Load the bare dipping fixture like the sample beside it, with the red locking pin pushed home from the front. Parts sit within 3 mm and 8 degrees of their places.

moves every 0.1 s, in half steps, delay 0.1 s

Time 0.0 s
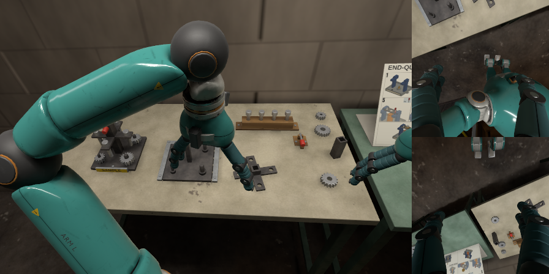C544 R582610322500600500411500545126t500425646i512574647m488574647e627571266 L494597327500600500589500454126t500575645i512426647m488426647e427568313

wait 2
L499500502
L496498504500498496500
L494498508501494494500
L490498511502492492500e485508495
L488498514500492491500e481510493
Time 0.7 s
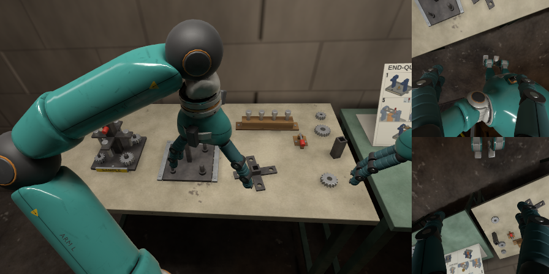C544 R582610322500600500411500545126t500425646i512574647m488574647e627571266 L494596328503600501590498456126t500575645i512426647m488426647e426570314

L488498516499492488500e479516498
L488498521500490487500e475520501
L484498523499488484500e472524502
L483500525498488481500e470528503
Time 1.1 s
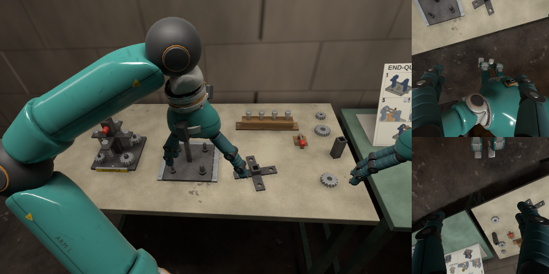C544 R582610322500600500411500545126t500425646i512574647m488574647e627571266 L491596332511599501592490462126t500575645i512426647m488426647e421573313

L484502528498488481500e471532505
L485502530498488481500e471536508
L488504532495488478500e472540511
L492506534494490477500e474542516
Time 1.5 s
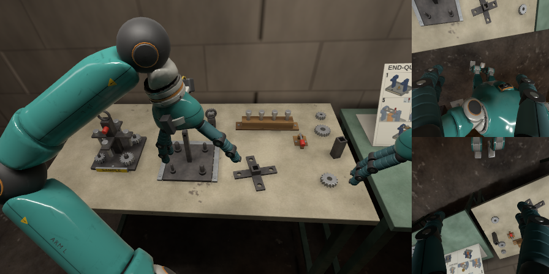C544 R582610322500600500411500545126t500425646i512574647m488574647e627571266 L488596338525597501593476471126t500575645i512426647m488426647e415580314

L496510536494492477500e479544521
L500512536493492479500e483546525
L508514533493494479500e489548530
L517514533493496479500e497546534
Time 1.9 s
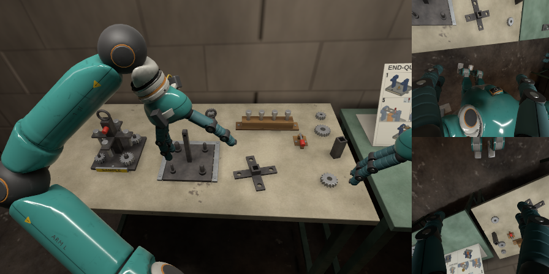C544 R582610322500600500411500545126t500425646i512574647m488574647e627571266 L487598345542591498589459479126t500575645i512426647m488426647e410590319

L526516533490498479500e506544543
L534514530491500482500e512540544
L545514527490502484500e519536547
L555514520491504487500e527530549
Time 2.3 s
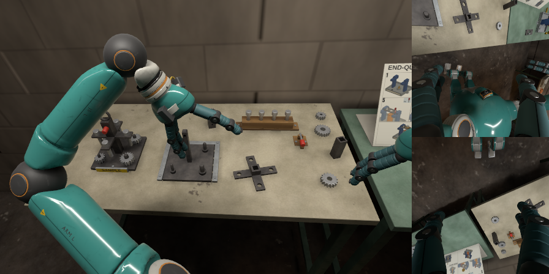C544 R582610322500600500411500545126t500425646i512574647m488574647e627571266 L493601352555583493582445484126t500575645i512426647m488426647e410599327

L564514516492506489500e535524551
L571512510494508490500e542516550
L572512507493508496500e545504545
L568522507489504504500e550498543
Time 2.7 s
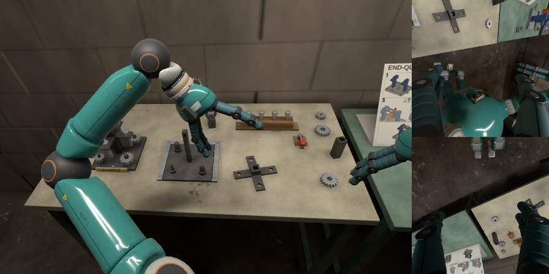C544 R582610322500600500411500545126t500425646i512574647m488574647e627571266 L506604356562578486576437484126t500575645i512426647m488426647e418605339

L558532509488500514500e552494539
L551538510488496521500e551486532
L549536509491494522500e553482528
L546536507495494524500e553478524
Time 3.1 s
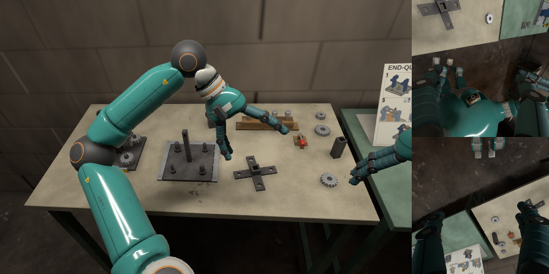C544 R582610322500600500411500545126t500425646i512574647m488574647e627571266 L520610357554581478581443489126t500575645i512426647m488426647e429603347

L542536505497494525500e553474519
L539532502498494526500e551470514
L535530502503492526500e550470511
L528526503505492525500e547464505
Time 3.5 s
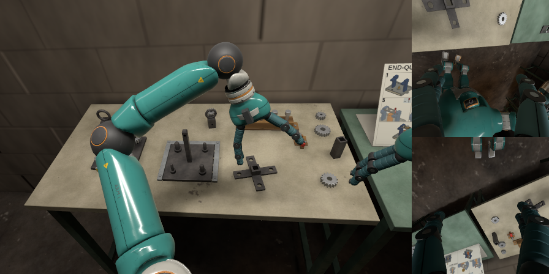C544 R582610322500600499411500545126t500425646i512574647m488574647e627571266 L529618358539589477591458494126t500575645i512426647m488426647e441598352

L522522504508490524500e542464501
L519520507508490524500e541464498
L514516507509490522500e538466496
L512512508510490521500e535466493
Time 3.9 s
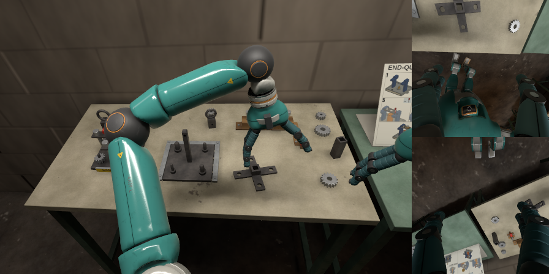C544 R582610322500600500411500545126t500425646i512574647m488574647e627571266 L534623359523596483597476499126t500575645i512426647m488426647e451590353

L507510508511490519500e531468491
L505508509512492517500e527470491
L503504508511492514500e522474491
L500502509510492512500
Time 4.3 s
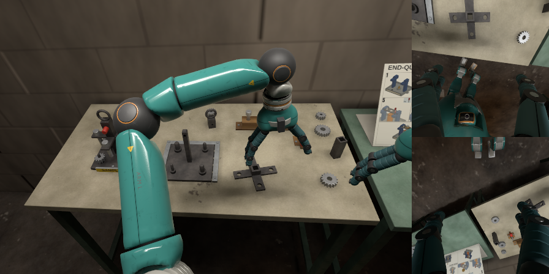C544 R582610322500600500411500545126t500425646i512574647m488574647e627571266 L535626361510599492599491505126t500575645i512426647m488426647e458583351

L500502509508494511500e516480490
L499500506507494508500e512480490
L500500504505496507500
L498500504
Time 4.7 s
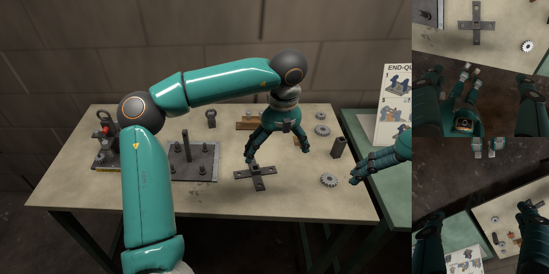C544 R582610322500600500411500545126t500425646i512574647m488574647e627571266 L535626363502600498600498509126t500575645i512426647m488426647e461579349

L499500502502498501500
hold
hold
hold
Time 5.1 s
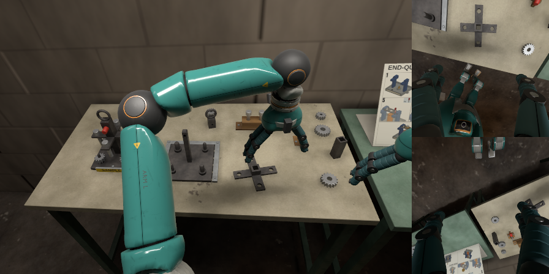C544 R582610322500600500411500545126t500425646i512574647m488574647e627571266 L535626363500600500599500511126t500575645i512426647m488426647e462578349

B502502502
B506506505
B511511509
B516516513
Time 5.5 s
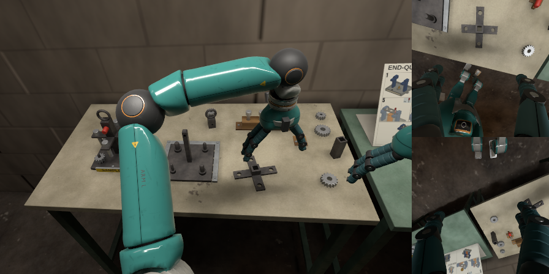C544 R581610324500600500410500544126t500425646i512574647m488574647e627571268 L533626365500600500599500512126t500575645i512426647m488426647e461578350

B520520517
B524524521
B527527524
B530530526
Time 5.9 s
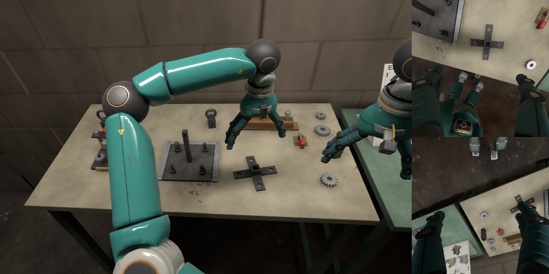C544 R572610340500600500408500539126t500425646i512574647m488574647e621571284 L522626379500600500599500517126t500575645i512426647m488426647e451578358

B533533528
B535536530
B536538532
B537539533
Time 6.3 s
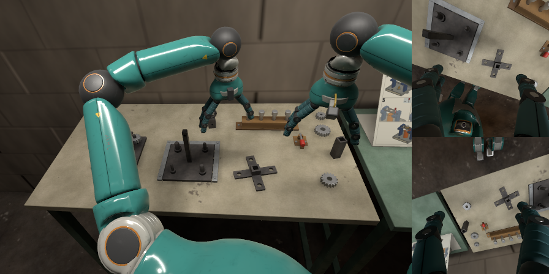C544 R556610365500600500405500531126t500425646i512574647m488574647e610571312 L502626398500600500597500526126t500575645i512426647m488426647e435578371

B538539534
B538539533
B537538532
B535536531
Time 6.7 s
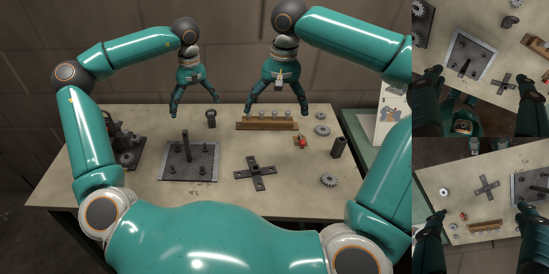C544 R534610390500600500402500521126t500425646i512574647m488574647e594571343 L478626419500600500594500535126t500575645i512426647m488426647e413578385

B533534530
B531532528
B529529525
B526526522
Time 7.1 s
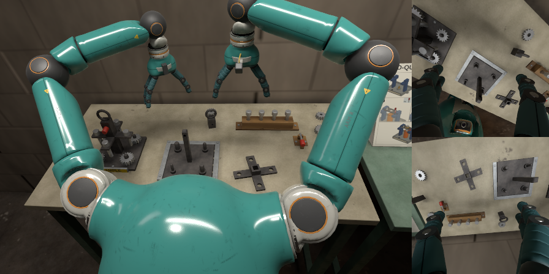C544 R513610411500600500401500513126t500425646i512574647m488574647e577571370 L455626434500600500590500543126t500575645i512426647m488426647e393578395

B522522518
B517517515
B513513511
B508508508
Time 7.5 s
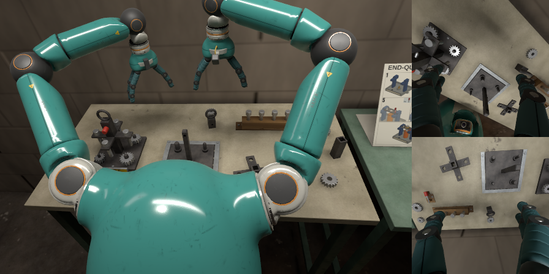C544 R500610422501600500400501507126t500425646i512574647m488574647e564571386 L440626442501600500588500548126t500575645i512426647m488426647e380579400

B504504504
hold
hold
hold
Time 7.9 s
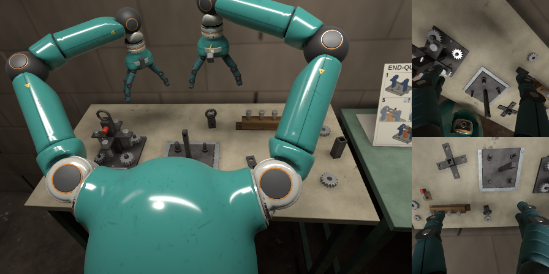C544 R498610424500600500400500506126t500425646i512574647m488574647e561571390 L438626443500600500587500549126t500575645i512426647m488426647e376579401

hold
hold
R519508503t500506500i500494500m500494500 L481506506t500493500i500507500m500507500
R540518504t500512500i500488500m500488500 L461510512t500488500i500512500m500512500
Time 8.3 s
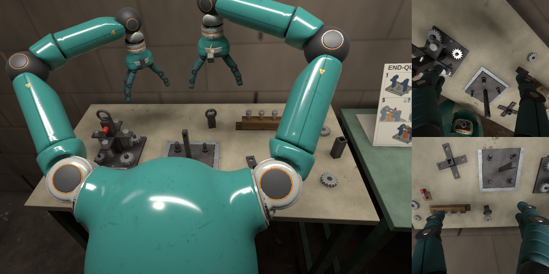C544 R498610424500600500400500506126t500425646i512574647m488574647e561571390 L437626444500600500587500549126t500575645i512426647m488426647e376578401

R564530507 L437518520500498500500t500488500i500512500m500512500
R580538510t500510499i500490499m500490499 L420524525t500490500i500511500m500511500
R590542511t500507500i500489500m500489500e566532470 L410528529500498500500t500493500i500511500m500511500
R593542510t500506500i500489500m500489500e564530465 L410528529500496500500t500495500i500511500m500511500
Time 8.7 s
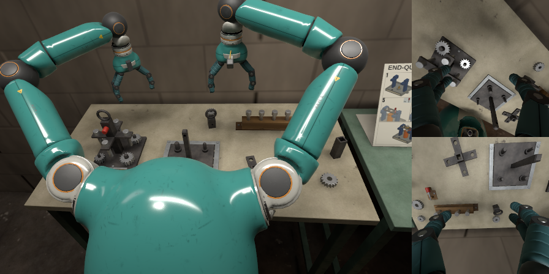C544 R513617426500600500400500506104t500439646i512560647m488560647e572576387 L423631448500600500587500550103t500561646i512441647m488441647e369583399

R593542510t500505500i500488500m500488500e560532465 L415530527t500495500i500511500m500511500
R592542512t500506500i500489500m500489500e555534465 L427534522t500494500i500511500m500511500
R592544512500500500500t500507500i500490500m500490500e552536463 L453538514t500493500i500511500m500511500
R591544510t500508500i500495500m500495500e545532462 L481532506t500492500i500511500m500511500
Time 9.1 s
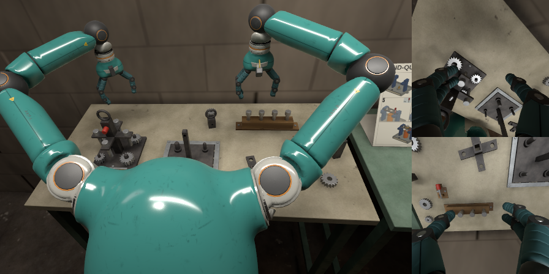C544 R533626428500600500400500506084t500446646i512546647m488546647e585583380 L405638453500600500586500551083t500554646i512454647m488454647e360588395

R593544510t500509500i500496500m500496500 L497520501t500491500i500505500m500505500
R592544512t500509500 Lt500491500i500505500m500505500
R592546512t500502500i500494500m500494500 Lt500491500i500504500m500504500
R591546510500500500500i500499500m500499500 Lt500491500
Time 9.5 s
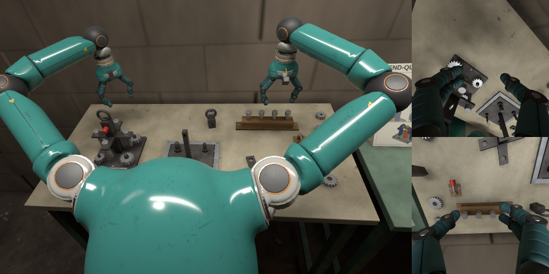C544 R553636431499600500400499506069t500456646i512541647m488541647e594591372 L404641454500600500586500551065t500544646i512462647m488462647e359590394

R591546510t500503500i500498500m500498500 L500500500t500499499i500504499m500504499
R590546511t500503500i500502500m500502500 Lt500492498i500509498m500509498
R590546511 Lt500497500i500502500m500502500
R590546511 Lt500490499i500505500m500505500
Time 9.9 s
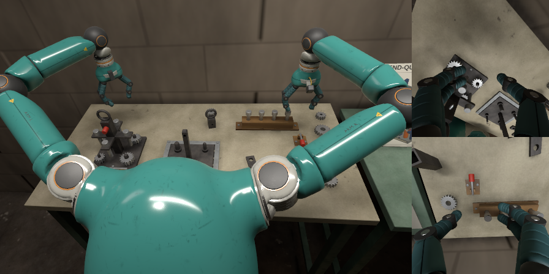C544 R572646433499600499400499506065t500457646i512540647m488540647e600596365 L404641454500600500586500551051t500537645i512468646m488468646e359590394

R589548510e509508482 Lt500500501i500496501m500496501
R587550510502500501500
R581550509
R570552508 Lt500502500
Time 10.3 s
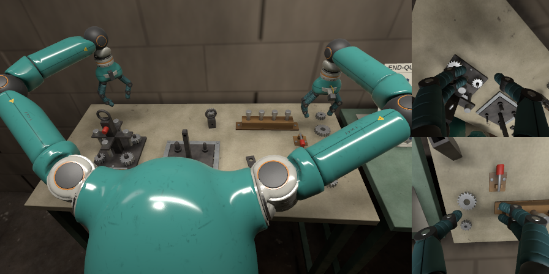C544 R592657435498600500400498506066t500458646i512541647m488541647e602599361 L404641454500600500586500551051t500535646i512467647m488467647e359590394

R542546505
R516538504
R502522501
R500506500
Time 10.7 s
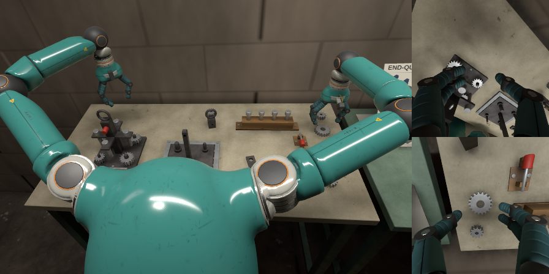C544 R599666436498600500400498506066t500458646i512541647m488541647e603602362 L404641454500600500586500551053t500536646i512466647m488466647e359590394

hold
hold
R499514497
R500530496
R500540496
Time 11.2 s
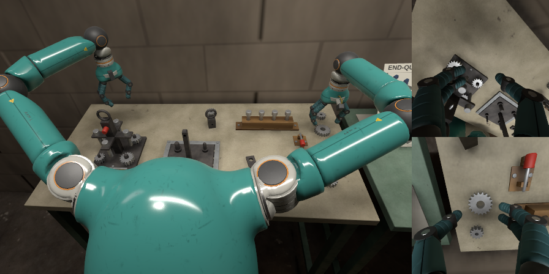C544 R599667436498600500400498506066t500458646i512541647m488541647e603602361 L404641454500600500586500551053t500536646i512466647m488466647e359590394

R501540498
R500532500
R500522500
R500512500
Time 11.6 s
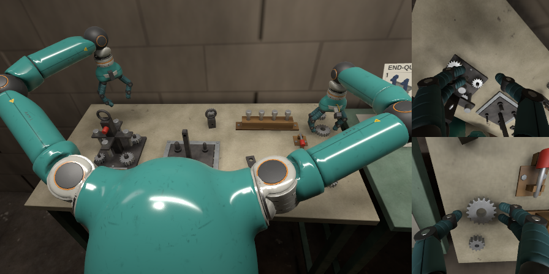C544 R599675436498600500400498506066t500458646i512541647m488541647e603604362 L404641454500600500586500551053t500536646i512466647m488466647e359590394

R500504500501502498500
hold
R500498500500500500500
hold
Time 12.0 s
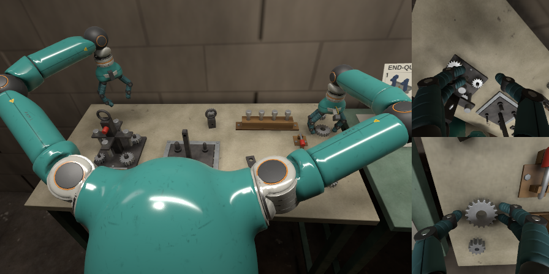C544 R599677435499600500400499507066t500458646i512541647m488541647e603604362 L404641454500600500586500551053t500536646i512466647m488466647e359590394

R499500502
Rt500504500i500496500m500496500
Rt500505500i500495500m500495500
hold
Rt500505500i500495500m500495500
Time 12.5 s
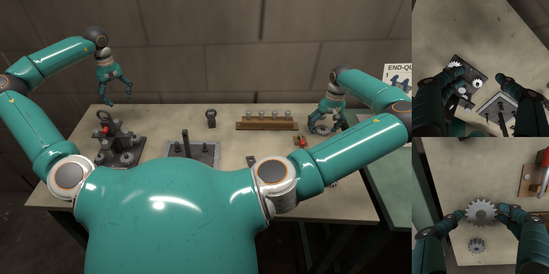C544 R599677436499600500400499507061t500460646i512538647m488538647e603604362 L404641454500600500586500551053t500536646i512466647m488466647e359590394

Rt500505500i500495500m500495500
Rt500505500i500495500m500495500
Rt500505500i500495500m500500499
Rt500502500i500499500m500499500
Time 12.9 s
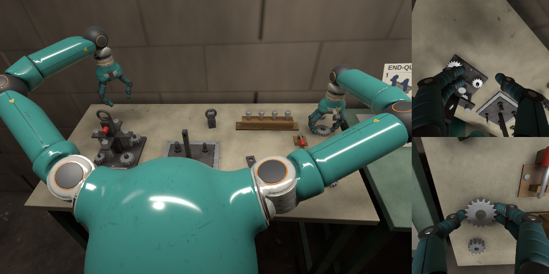C544 R599677436499600500400499507051t500465646i512533647m488534647e603604362 L404641454500600500586500551053t500536646i512466647m488466647e359590394

Rt500510497i500493498m500492498
Rt500519495i500486497m500484497
R500496500t500525492i500480495m500479495
R498478499
R492456498t500525492m500480495
R473434496500502500500i500481495
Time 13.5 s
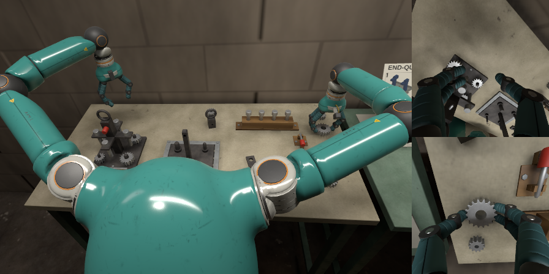C544 R599674436499600500400499507048t500468645i512532646m488533646e603604362 L404641454500600500586500551053t500536646i512466647m488466647e359590394

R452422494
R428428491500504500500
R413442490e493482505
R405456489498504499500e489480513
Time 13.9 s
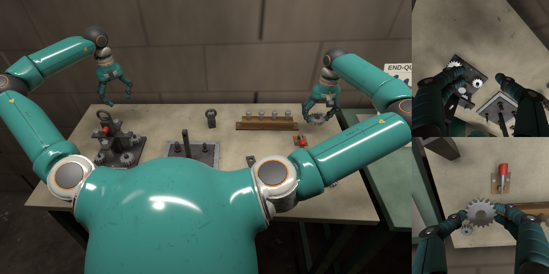C544 R587659434499600501400499509048t500468645i512532646m488533646e603601360 L404641454500600500586500551053t500536646i512466647m488466647e359590394

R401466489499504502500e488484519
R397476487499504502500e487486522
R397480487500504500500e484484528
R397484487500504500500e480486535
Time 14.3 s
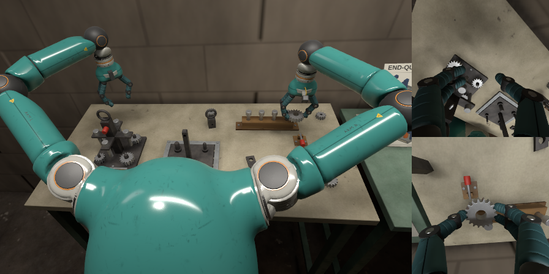C544 R566653431499600500401499512048t500468645i512532646m488533646e601598364 L404641454500600500586500551053t500536646i512466647m488466647e359590395

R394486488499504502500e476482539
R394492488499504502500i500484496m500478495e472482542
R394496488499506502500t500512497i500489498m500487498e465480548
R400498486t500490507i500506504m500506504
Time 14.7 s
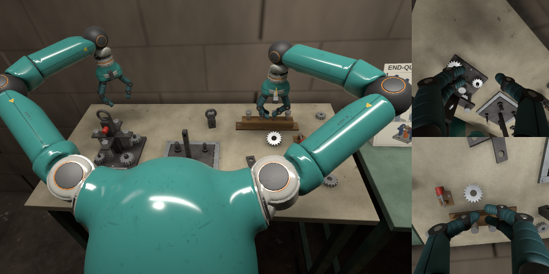C544 R543650428500600500401500515006t500491638i512514642m488514642e595594372 L404641454500600500586500551053t500536646i512466647m488466647e359590394

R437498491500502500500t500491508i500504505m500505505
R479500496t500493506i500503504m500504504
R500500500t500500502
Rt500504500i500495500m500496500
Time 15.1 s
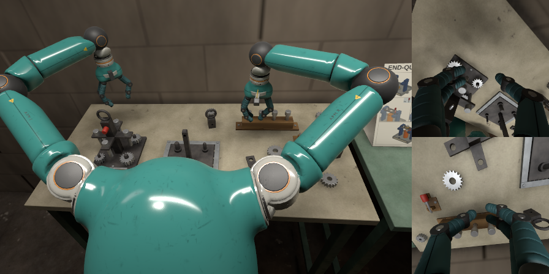C544 R532650427500600500401500517015t500485645i512516647m488517646e590591379 L404641454500600500586500551053t500536646i512466647m488466647e359590394

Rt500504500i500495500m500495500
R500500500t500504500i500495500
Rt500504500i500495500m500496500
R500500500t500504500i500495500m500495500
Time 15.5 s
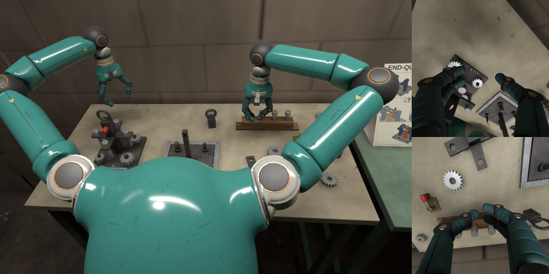C544 R532650427500600500401500517006t500489645i512511647m488512646e590591379 L404641454500600500586500551053t500536646i512466647m488466647e359590394

Rt500504500i500495500
R501502498t500494500i500505500m500504500
R513508487t500484500i500515500m500514500
R530518470t500478500i500523500m500520500
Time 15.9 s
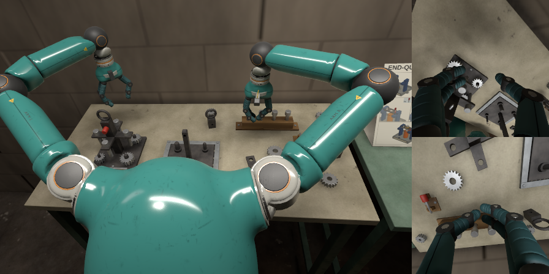C544 R532650426500600500401500517004t500490645i512509647m488511646e590591379 L404641454500600500586500551053t500536646i512466647m488466647e359590394

R549530455t500475500i500527500m500522500
R562538443t500479500i500522500m500522500
R561544441499500502500m500515500
R555546447
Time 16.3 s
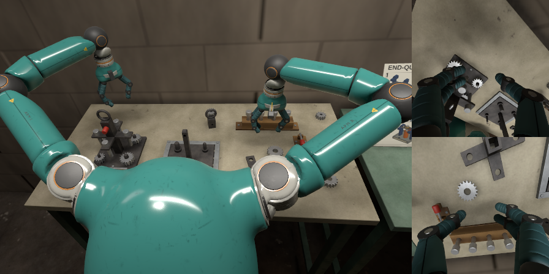C544 R543657416499600500401499517057t500462645i512537647m488535647e598595368 L404641454500600500586500551053t500536646i512466647m488466647e359590394

R535544466
R514538485500500500500
R504524497
hold
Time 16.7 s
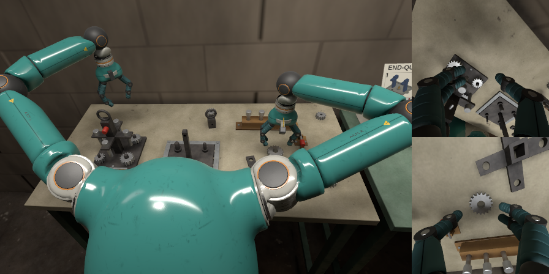C544 R549666410498600500401498516065t500458645i512541647m488541647e603599357 L404641454500600500586500551053t500536646i512466647m488466647e359590394

hold
hold
R497514501
R497530501
R498540499
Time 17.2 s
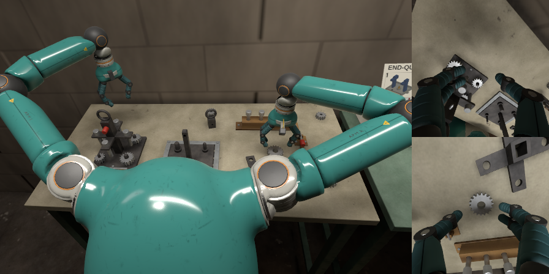C544 R549667410499600500401499517065t500458645i512541647m488541647e603600358 L404641454500600500586500551053t500536646i512466647m488466647e359590394

R498540499
R498532499
R500522500
R500512500
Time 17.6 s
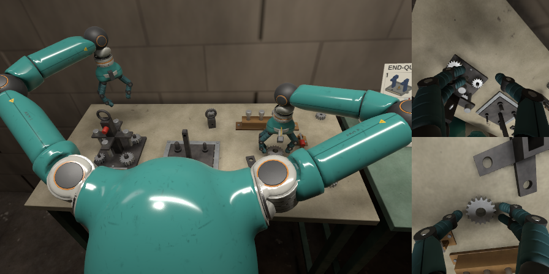C544 R549675410499600500401499517065t500458645i512541647m488541647e603601360 L404641454500600500586500551053t500536646i512466647m488466647e359590394

R500504500
hold
hold
Rt500505500i500495500m500495500
hold
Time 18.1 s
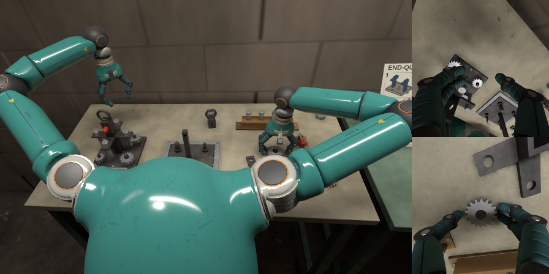C544 R549677410499600500401499516065t500458645i512541647m488541647e603602360 L404641454500600500586500551053t500536646i512466647m488466647e359590394

Rt500505500i500495500m500495500
Rt500505500i500495500m500495500
Rt500505500i500495500m500495500
Rt500505500i500495500m500495500
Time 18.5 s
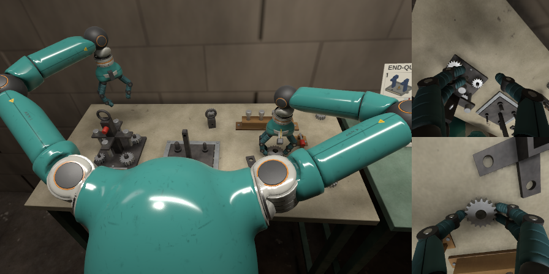C544 R549677410499600500401499517054t500464645i512535647m488535647e603602360 L404641454500600500586500551053t500536646i512466647m488466647e359590394

Rt500499500i500499500m500499500
Rt500509499i500493499m500494499
Rt500518495i500486497m500487497
Rt500526492i500481495m500481495
R495492502i500481495
R482476505t500525492i500480495m500480495
R460464514e481478533
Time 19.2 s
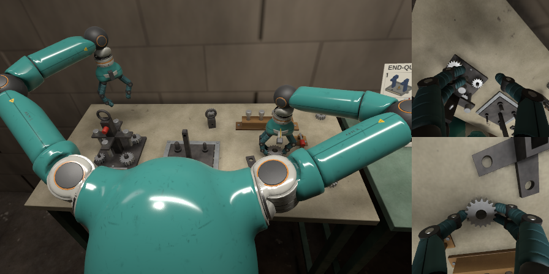C544 R548676410499600500401499517048t500468645i512533647m488532646e603602360 L404641454500600500586500551053t500536646i512466647m488466647e359590394

R431460522e467474562
R410464529500498500500e455478582
R400470531500496500500e445480589
R398470530500496500500e435478586
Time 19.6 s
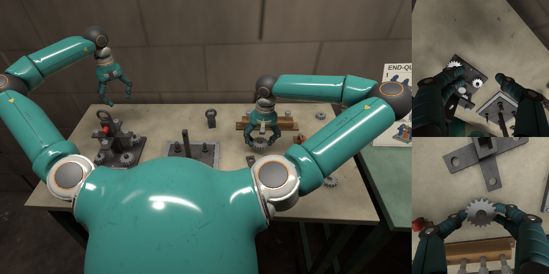C544 R533668415499600500401499516048t500468645i512533647m488532646e597597372 L404641454500600500586500551053t500536646i512466647m488466647e359589394

R400470526500496500500e430478579
R398472521e427478571
R398472516501496503500e422480564
R398472512e419480556
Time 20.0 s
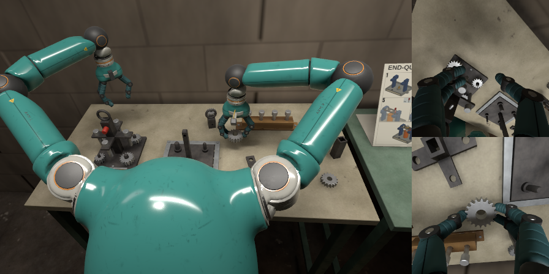C544 R511662420499600500401499513048t500468645i512533647m488532646e581593390 L404641454500600500586500551053t500536646i512466647m488466647e359590394

R396472507500496500500e415476549
R395472499500496500500e411480545
R395472495500496500500e412482537
R397476491499496502500e410482529
